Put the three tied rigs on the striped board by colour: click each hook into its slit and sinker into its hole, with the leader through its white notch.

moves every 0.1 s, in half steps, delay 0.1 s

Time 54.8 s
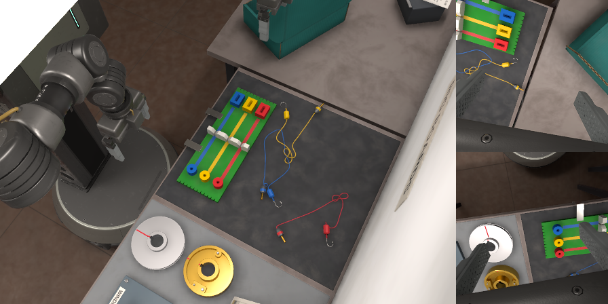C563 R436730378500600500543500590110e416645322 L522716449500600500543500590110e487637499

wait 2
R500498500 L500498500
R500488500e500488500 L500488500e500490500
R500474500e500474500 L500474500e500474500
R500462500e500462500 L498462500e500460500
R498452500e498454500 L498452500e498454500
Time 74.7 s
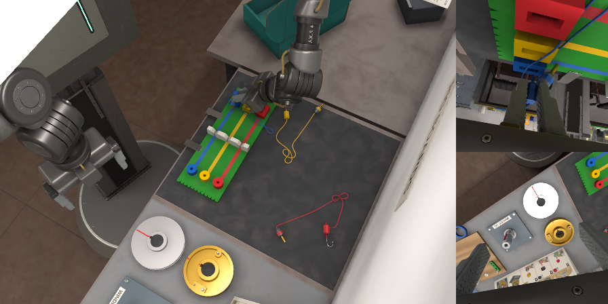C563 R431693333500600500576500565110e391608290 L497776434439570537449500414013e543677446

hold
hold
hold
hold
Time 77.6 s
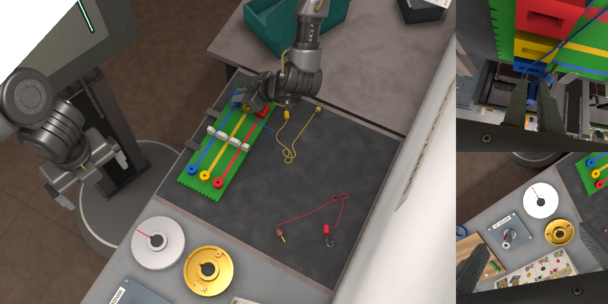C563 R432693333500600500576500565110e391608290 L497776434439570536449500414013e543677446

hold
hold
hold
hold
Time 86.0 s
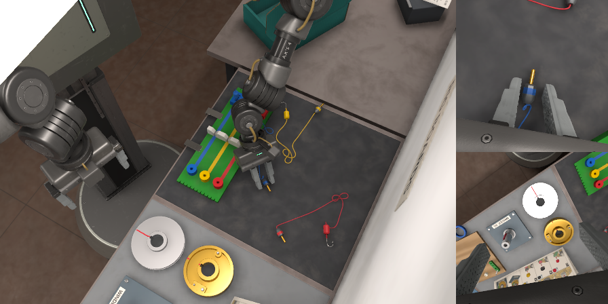C563 R432693333500600500576500565110e391608290 L515787369523583449409500459027e538690442

L503500503486500493500
hold
L500500498
hold
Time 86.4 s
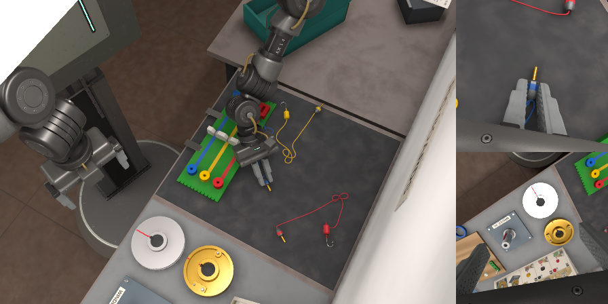C563 R432693333500600500576500565110e391608290 L516787370526577442409500459013e536694449

hold
L498486499
L498466499
L495432495499498506500
L490406492498494519500
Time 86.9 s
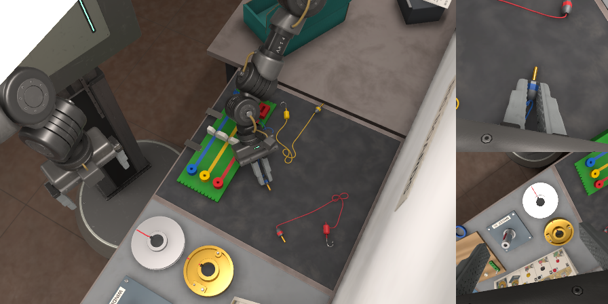C563 R432693333500600500576500565110e391608290 L515784370527577442409500458013e537693450

L484394485499486537500e533414502
L479392480503480555500
L470394477508474566500
L462394472514470573500
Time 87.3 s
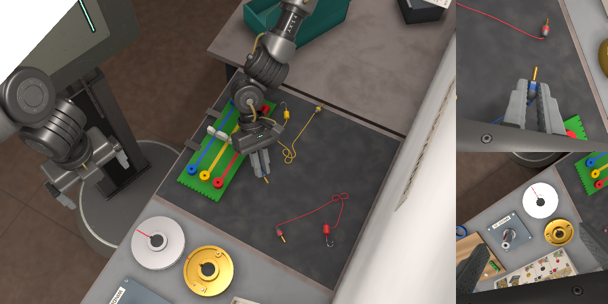C563 R432693334500600500576500565110e391608290 L512764367513581442415479451013e543678451

L453396466520468575500
L448396463526468574500e508424449
L445396460530466573500e503432446
L443396458536466572500e499442447
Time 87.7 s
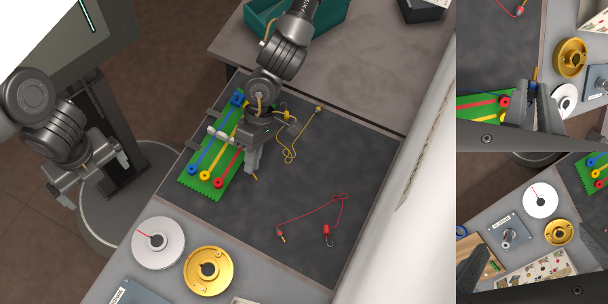C563 R432693333500600500576500565110e391608290 L503743361482586452446451432013e546662444

L434406465541468568500e496460443
L420412474545468567500e495472446
L400436494551470564500
L385460509554472561500
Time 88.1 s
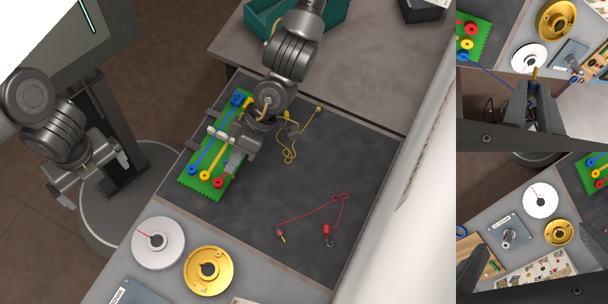C563 R432693333500600500576500565110e391608290 L490724354451581467489457410013e545653433

L376494522552478553500
L378516523548482544500
L394548511531490527500
L420576493515496513500
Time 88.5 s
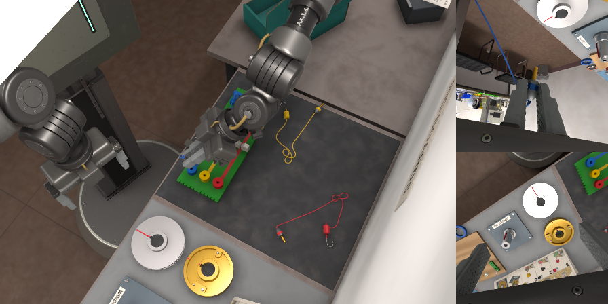C563 R432693333500600500576500565110e391608290 L466721357428567484514493401013e543660424

L450594481e473564455
L472598476500498500500e473558465
L490596486e476556479
L498596500e480556495
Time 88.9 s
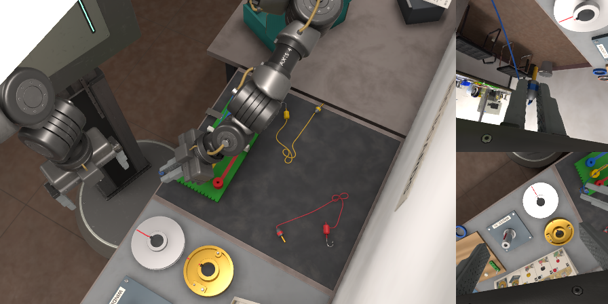C563 R432693333500600500576500565110e391608290 L454738354424564488516501401013e537674415

L497590523e486554512
L492580543e494544524
L498566560
L511552571
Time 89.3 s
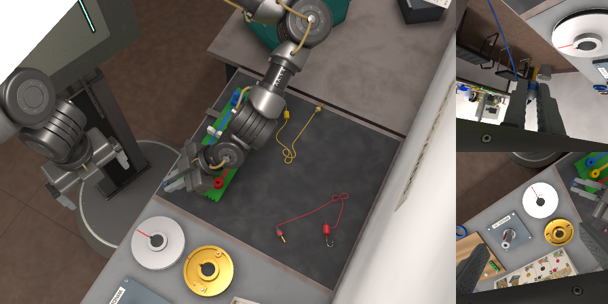C563 R432693333500600500576500565110e391608290 L453756358424564487517500401013e534685416

L533538574
L547526575
L551524564
L543526551
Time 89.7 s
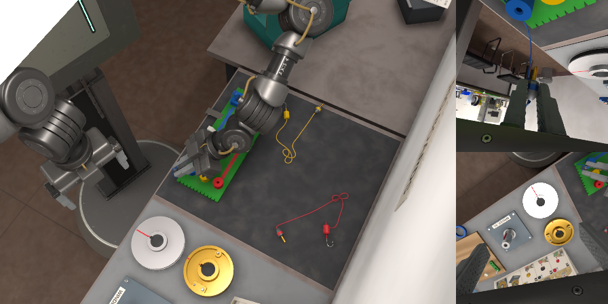C563 R432693333500600500576500565110e391608290 L458765372424564487517500401013e537688429

L528530530
L514534515
L505536505
L500534502
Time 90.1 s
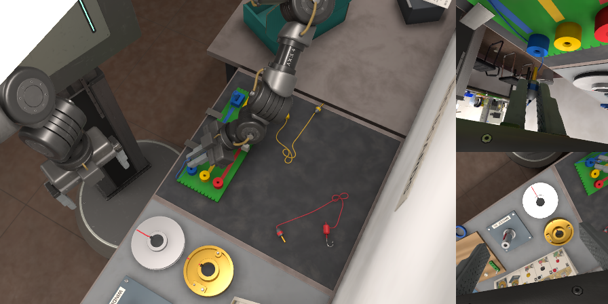C563 R432693333500600500576500565110e391608290 L465771380424564487517500401013e538689436

L500526502
L500516500
L500508498
hold
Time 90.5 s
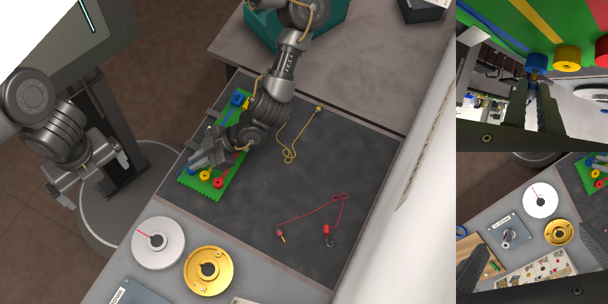C563 R432693333500600500576500565110e391608290 L465776380424564487517500401013e536692435

L500500500
hold
hold
L500502500
L500506500
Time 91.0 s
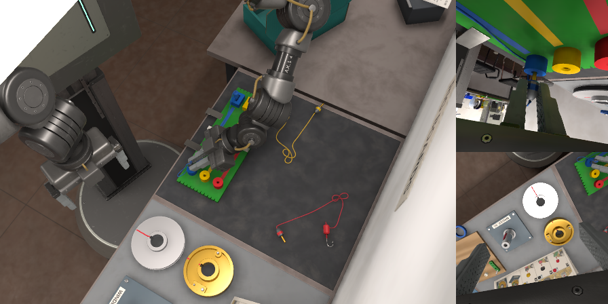C563 R432693333500600500576500565110e391608290 L465777380424564487517500401013e536692435

L500512500
L500516500
L500514500
L502510500
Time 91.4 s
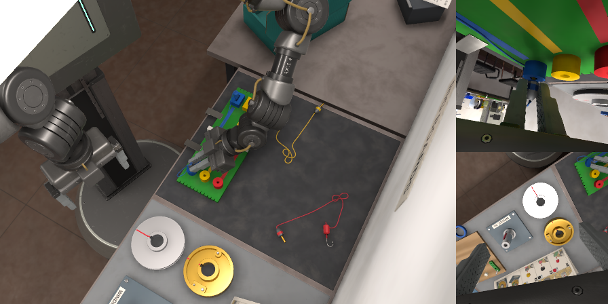C563 R432693333500600500576500565110e391608290 L465779380424564487517500401013e536693434

L502510500
hold
hold
L502506500
L502502500500500498514
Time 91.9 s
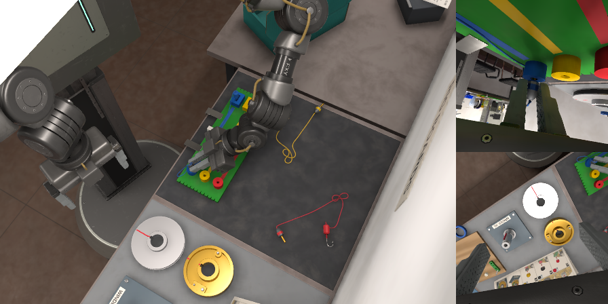C563 R432693334500600500576500565110e391608290 L465779380424563487517500401013e535693434

L502500500
hold
hold
hold
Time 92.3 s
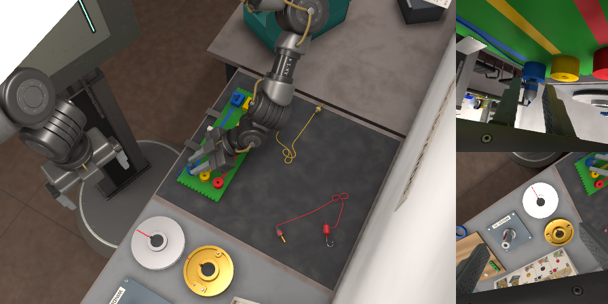C563 R432693333500600500576500565110e391608290 L465779380424564487517500401027e536693434

hold
L509488502e508482500
L522474507e514472509
L545452518504500499500
